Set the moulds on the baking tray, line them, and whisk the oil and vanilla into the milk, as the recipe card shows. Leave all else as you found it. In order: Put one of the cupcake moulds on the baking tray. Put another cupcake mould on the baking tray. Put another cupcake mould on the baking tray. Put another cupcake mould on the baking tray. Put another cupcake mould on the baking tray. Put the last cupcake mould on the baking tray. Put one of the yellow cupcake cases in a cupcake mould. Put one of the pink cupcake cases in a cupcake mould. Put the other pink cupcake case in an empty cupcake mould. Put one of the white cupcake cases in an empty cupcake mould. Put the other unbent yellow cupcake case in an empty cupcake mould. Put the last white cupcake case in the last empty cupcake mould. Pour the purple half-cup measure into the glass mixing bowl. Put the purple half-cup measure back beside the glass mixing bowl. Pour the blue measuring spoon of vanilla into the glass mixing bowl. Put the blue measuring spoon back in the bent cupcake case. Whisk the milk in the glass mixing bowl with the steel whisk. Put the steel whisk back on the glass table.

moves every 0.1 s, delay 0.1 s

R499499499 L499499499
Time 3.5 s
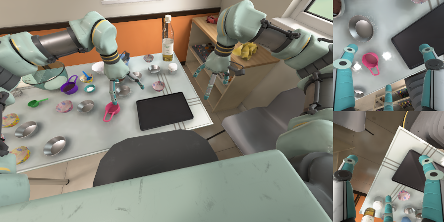C557 R550590346500600500402500481142t500418647i571541647m429541647e611546316 L452595343500600500598500519142t500582647i571459647m429459647e396539300 E489557

E510495
E536484
E570468
E600455
E615448
E609450
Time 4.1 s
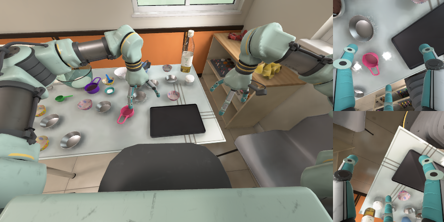C551 R573592332500600500400500503142t500418647i571541647m429541647e627548289 L477597349500600500600500497142t500582647i571459647m429459647e413541319 E502551

E584462
R499498499
hold
hold
hold
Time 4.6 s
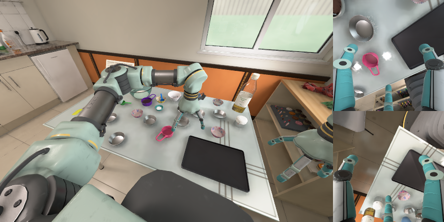C540 R608596292500600500409500542142t500418647i571541647m429541647e640552231 L526601347500600500591500458142t500582647i571459647m429459647e456545345 E525540

hold
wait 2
L476498499
L453497499
L435497500
L432497500
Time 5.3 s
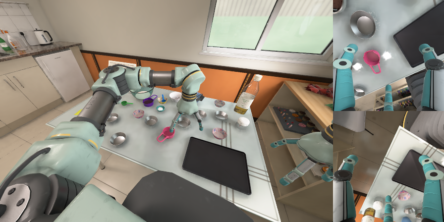C540 R608597291500600500410500543142t500418647i571541647m429541647e639552230 L520601346500600500590500457142t500582647i571459647m429459647e450545345 E526540

L432497500
L433496500
R500499499 L434497499
L434497499
L434497499
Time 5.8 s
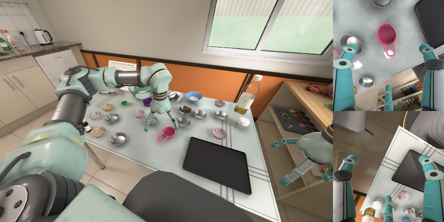C540 R609596291500600500410500543142t500418647i571541647m429541647e640552230 L491600347500600500590500457142t500582647i571459647m429459647e421545339 E526540

L433496500
L433497500
L434497500
L435497498
L435497497
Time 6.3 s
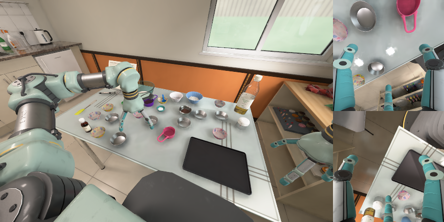C540 R609596291500600500410500543142t500418647i571541647m429541647e640552230 L462599347500600500590500457142t500582647i571459647m429459647e395546324 E526540

L436497495
L437498492
L438498489
L439499485
L441499481
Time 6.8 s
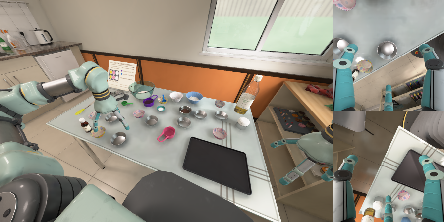C540 R609596291500600500410500543142t500418647i571541647m429541647e641552230 L433599345501600500590499457142t500582647i571459647m429459647e377551303 E526540

L442499478
L443499474
L444500471
L446501467e485510445
L447501464e488508443
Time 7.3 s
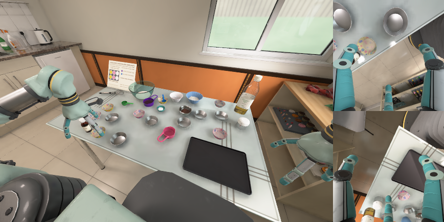C540 R609596292500600500410500543142t500418647i571541647m429541647e641552230 L407599335501600500590499457142t500582647i571459647m429459647e366557280 E526540

L448502461e492506444
L448502459
L448502458
L449501458
L449501458
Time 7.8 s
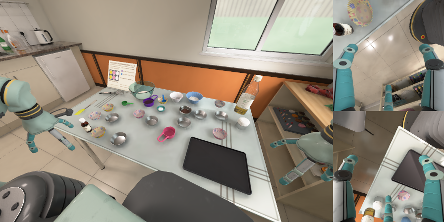C540 R609596292500600500410500543142t500418647i571541647m429541647e641552231 L384601318501600500590500457142t500582647i571459647m429459647e363559253 E526540

L452502461500501500500
L466501472
hold
L497498496500500501500
hold
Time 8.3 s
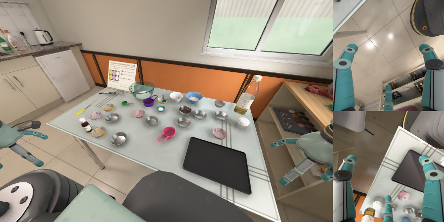C540 R609596292500600500410500543142t500418647i571541647m429541647e641552231 L366602304501600500590499456142t500582647i571459647m429459647e365556235 E526540

hold
L500499499
hold
E493500
E472502
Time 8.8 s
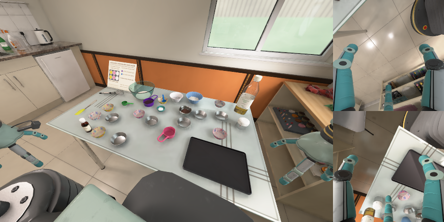C540 R609596292500600500410500543142t500418647i571541647m429541647e641552231 L366602304500600500590500456142t500582647i571459647m429459647e365555235 E526540

E441504
E407507
E377508
E357510
E348510
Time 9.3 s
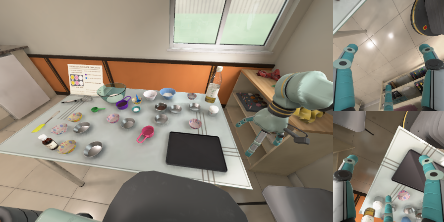C541 R584596322500600500401500513142t500418647i571541647m429541647e633552274 L349601259500600500599500486142t500582647i571459647m429459647e369555193 E508541

E353510
E370509
E398507
E435505
hold
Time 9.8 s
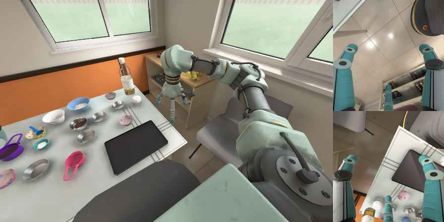C544 R501595354500600500417500445142t500418647i571541647m429541647e569551350 L365600152500600500584500555142t500582647i571459647m429459647e424554115 E467544

hold
hold
hold
hold
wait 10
R517502514500503500500t500502500i498499500m502499500
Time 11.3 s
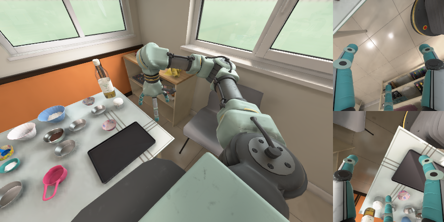C545 R486595353500600500424500435142t500418647i571541647m429541647e555551357 L375600136500600500577500564142t500582647i571459647m429459647e438554107 E460545

R533506528500507500500t500511500i491495500m509495500
R546508539500510500500t500512500i490494500m510494500
R548509540500510500500t500510499i491495499m509495499
R547509540500509500500t500507499i491495499m509495499
R546509539501509500500t500505500i490494500m510494500
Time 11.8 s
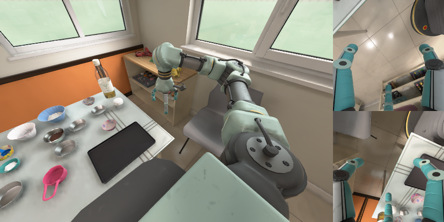C545 R501598366500600500417500444120t500432646i559534647m441534647e567553354 L375600136500600500577500564142t500582647i571459647m429459647e438554107 E460545

R545509540501510500500t500505500i495497500m505497500
R546509539501510500500t500506500i495497500m505497500
R546508540500510500500t500505500i499500500m501500500
R546508539500510500500t500504501i488493500m512493500
R546508539501510500500t500499500i499499500m501499500
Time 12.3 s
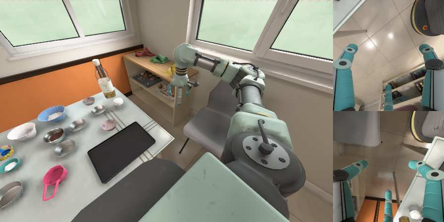C545 R521602384500600499410500457102t500440646i550529647m450529647e580555349 L375600136500600500577500564142t500582647i571459647m429459647e438554107 E460545

R546509539501510500500t500502500i496498500m504498500
R546509539501509500500i504502500m496502500
R543508537501509500500
R530505525501506499500
R515501512
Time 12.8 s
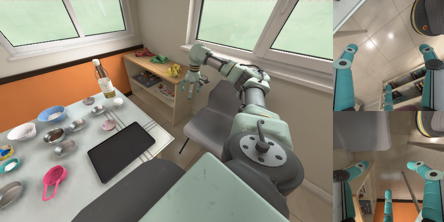C545 R541607401499600500404499471097t500442647i548528647m452528647e584557347 L375600136500600500577500564142t500582647i571459647m429459647e438554107 E460545

hold
hold
hold
R500499499
hold
hold
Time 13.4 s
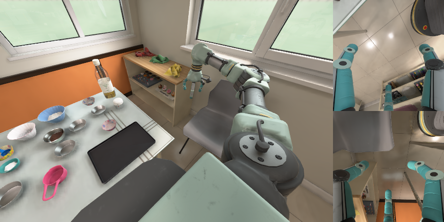C545 R543607403500600500404500472098t500442647i549528647m451528647e583557347 L375600136500600500577500564142t500582647i571459647m429459647e438554107 E460545

R500498499
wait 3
B500500501
B500502508
B501505523
B502509540
R498498498500500500500 B502512554
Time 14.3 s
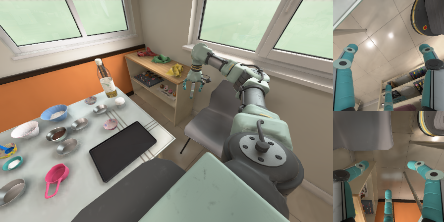C545 R542607403500600500404500472098t500442647i549528647m451528647e583557346 L375599136500600500577500564142t500582647i571459647m429459647e437554107 E460545

B502515565
B503516572
B503516575
B502516573
B502515566
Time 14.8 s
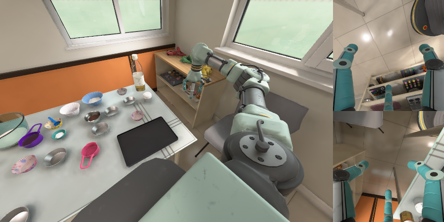C545 R543607403500600500404500472098t500442647i549528647m451528647e584557347 L375600136500600500577500564142t500582647i571459647m429459647e438554107 E460545

R502498499 B502512556
B502509542
B501506526
B501503512
B502502513
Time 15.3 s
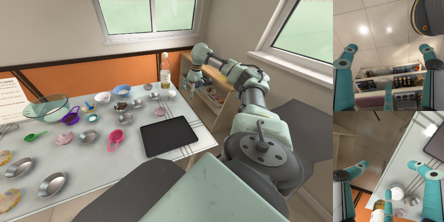C545 R543606403500600500404500472098t500442647i549528647m451528647e584557347 L375600136500600500577500564142t500582647i571459647m429459647e438554107 E460545

B504504526
B505508544
B507511558
B508513568
B509514573
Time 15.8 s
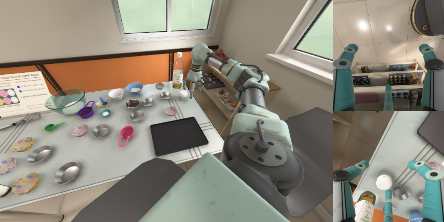C545 R542607403500600500404500472098t500442647i549528647m451528647e583557346 L375599136500600500577500564142t500582647i571459647m429459647e437554107 E460545

B509514574
B509513570
B508511562
B506509550
B505506536
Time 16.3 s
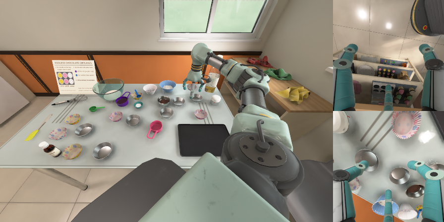C545 R543607403500600500404500472098t500442647i549528647m451528647e584557347 L375600136500600500577500564142t500582647i571459647m429459647e438554107 E460545

B503504519
hold
hold
hold
hold
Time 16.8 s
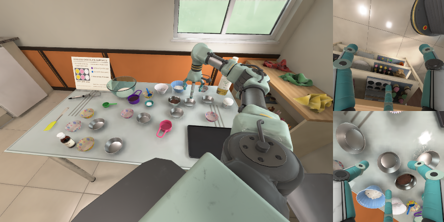C545 R543607403500600500404500472098t500442647i549528647m451528647e584557347 L375600136500600500577500564142t500582647i571459647m429459647e438554107 E460545

hold
hold
hold
hold
R499514500
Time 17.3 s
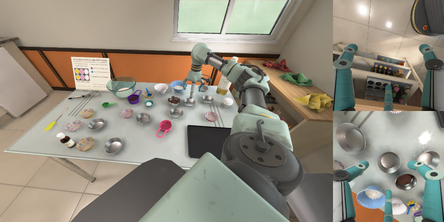C545 R543607403500600500404500472098t500442647i549528647m451528647e583557347 L375600136500600500577500564142t500582647i571459647m429459647e438554107 E460545

R498528501
R497540501500499500500
R497539501
R498536500
R499531500
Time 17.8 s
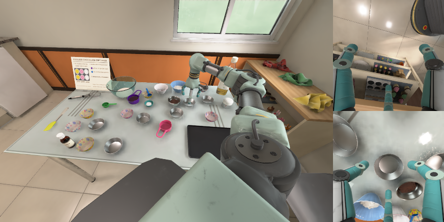C545 R541620404500600500404500471098t500442647i549528647m451528647e583561347 L375600136500600500577500564142t500582647i571459647m429459647e438554107 E460545

R500524499
R500517499
R500509499
hold
hold
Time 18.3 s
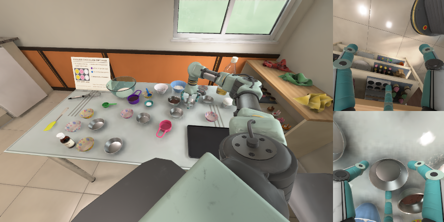C545 R541630404500600500404500471098t500442647i549528647m451528647e582565347 L375600136500600500577500564142t500582647i571459647m429459647e438554107 E460545

Rt500505500i496498500m504498500
Rt500512500i490495500m510495500
Rt500503500i497498500m503498500
Rt500499500i498499500m502499500
Rt500504500i497498500m503498500
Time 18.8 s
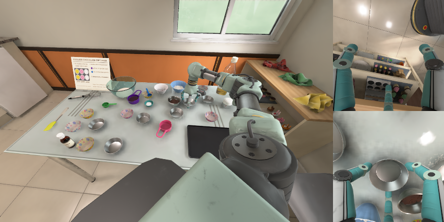C545 R541630404500600500404500471085t500449647i543525647m457525647e582565347 L375600136500600500577500564142t500582647i571459647m429459647e438554107 E460545

Rt500504500
Rt500502500i498499500m502499500
Rt500501500i498499500m502499500
Rt500502500i497498500m503498500
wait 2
R501495499
R501490499
R501482500
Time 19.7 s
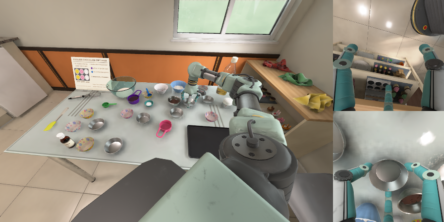C545 R541629404500600500404500471080t500451647i541524647m459524647e582565347 L375600136500600500577500564142t500582647i571459647m429459647e438554107 E460545

R501475499
R502466497
R505461491
R516469477
R527482462
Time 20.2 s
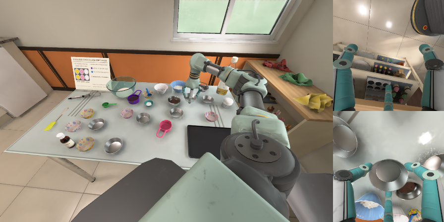C545 R542616402500600500404500471080t500451647i541524647m459524647e584561346 L375600136500600500577500564142t500582647i571459647m429459647e438554107 E460545

R536492451499499500500
R539496447
R539497446
R539498445
R538497445
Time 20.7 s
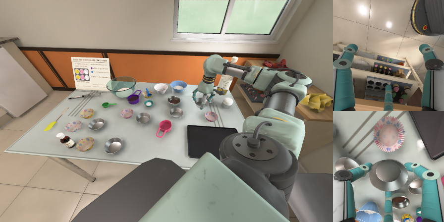C545 R557613381500600501404500470080t500451647i541524647m459524647e603552332 L375600136500600500577500564142t500582647i571459647m429459647e437554107 E460545

R539497445499499500500e537476449
R539497446e533478447
R538497446
R538497446
R538497446500499500500
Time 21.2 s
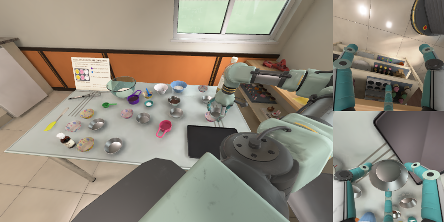C545 R575613357500600500405500470080t500451647i541524647m459524647e620542309 L375600137500600500577500564142t500582647i571459647m429459647e437554107 E460545

R538497446e520487434
R536497449e516492435
R525498465
R512499483
hold
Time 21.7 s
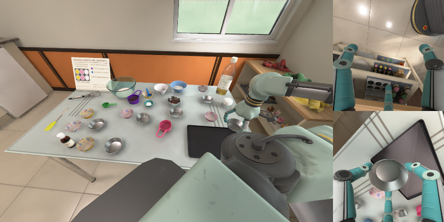C544 R589612337500600501405500469080t500451647i541524647m459524647e628536282 L375600137500600500577500564142t500582647i571459647m429459647e437554108 E460545

hold
R500500501499500500500
R500499500
R500507500t500506499i493496499m507496499
R499521500t500511498i487492497m513492497
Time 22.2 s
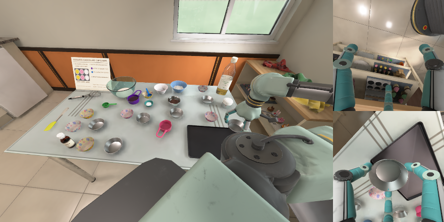C544 R589612336500600500405500469080t500451647i541524647m459524647e628535281 L375600137500600500577500564142t500582647i571459647m429459647e437554107 E460545

R498533500t500514497i482490496m518490496
R498536500t500513498e501518509
R499530500t500511499i486491498m514491498e501516507
R500522500t500506500i490494499m510494499e500512506
R500513500t500503500i495497500m505497500e499507505
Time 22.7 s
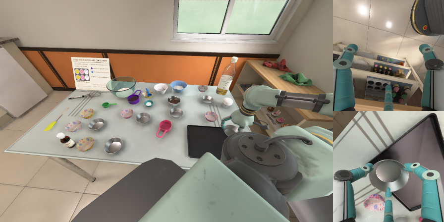C545 R589625336500600500405500469076t500454646i540523646m460523646e628541284 L375600137500600500577500564142t500582647i571459647m429459647e437554107 E460545

Rt500501500i499500500m501500500
Rt500499500i501501500m499501500
Rt500498500i502501500m498501500
Rt500497500i503501500m497501500
Rt500492500i506504500m494504500
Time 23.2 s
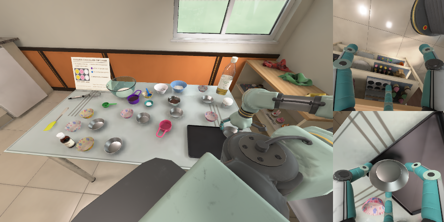C544 R589627336500600500405500469082t500451646i542525647m458525647e628542285 L375600137500600500577500564142t500582647i571459647m429459647e437554107 E460545

Rt500491500i508505500m492505500
Rt500494500i506503500m494503500
Ri502501500m498501500
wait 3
R500481500
R500465503
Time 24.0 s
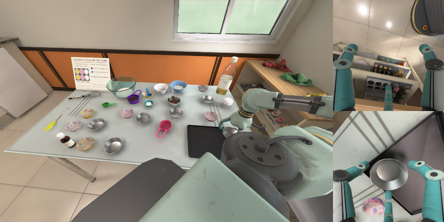C544 R589627336500600500405500469098t500443647i549529647m451529647e628542285 L375600137500600500577500564142t500582647i571459647m429459647e437554107 E460545

R498458514500499500500e498485502
R495467527499498500500
R492481545499497500500
R490492557499496500500
R488498564500496500500e483513555
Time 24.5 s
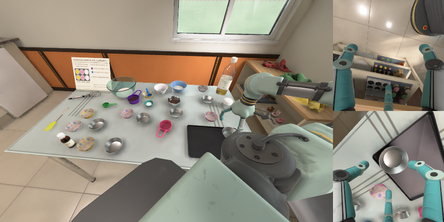C544 R588614345500600499406500467098t500443647i549529647m451529647e627538290 L375600137500600500577500564142t500582647i571459647m429459647e437554108 E460545

R488499565500496500500e481518553
R488499564501496500500e478519551
R489498564501496500500e474520551
R489498563501496500500
R489498564501496500500
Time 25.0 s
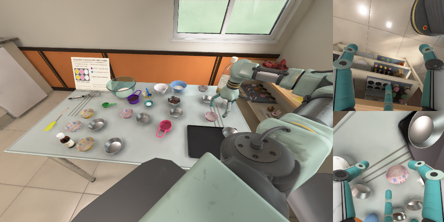C545 R582614373500600499408499461098t500443647i549529647m451529647e618545314 L375600137500600500577500564142t500582647i571459647m429459647e437554107 E460545

R489498564501497499500
R489498564501497499500
R489498563501497499500
R490498560501496500500
R493498542
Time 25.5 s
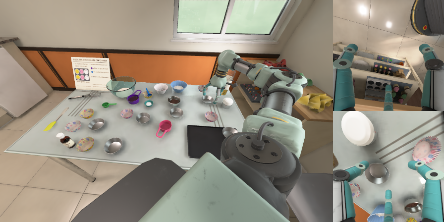C545 R577613401499600498410499456098t500443647i549529647m451529647e599554336 L375600136500600500577500564142t500582647i571459647m429459647e437554107 E460545

hold
R501498504
hold
R501498499501500499500
hold
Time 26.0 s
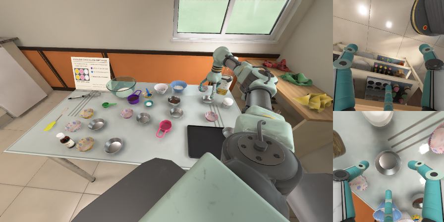C545 R576613412499600499411499454098t500443646i549529647m451529647e589557344 L375600136500600500577500564142t500582647i571459647m429459647e438554107 E460545

R500500500
R503512499
R505526498501500499500
R506535497
R503534498
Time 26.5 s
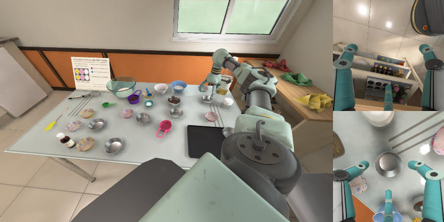C545 R576617412500600499411500454098t500443646i549529647m451529647e589558343 L375600136500600500577500564142t500582647i571459647m429459647e438554107 E460545

R501526499
R500518499
R500509499
R501503499
hold
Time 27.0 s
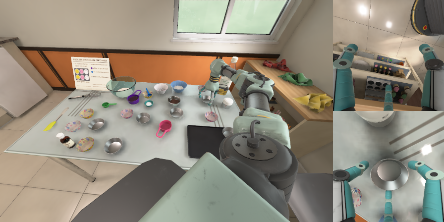C545 R577629412501600500411501454098t500443647i549529647m451529647e589562343 L375600136500600500577500564142t500582647i571459647m429459647e438554107 E460545

Rt500505500i498498500m502498500
Rt500512500i490494500m510494500
Rt500503500i497498500m503498500
Rt500499500i499500500m501500500
Rt500504500i496498500m504498500
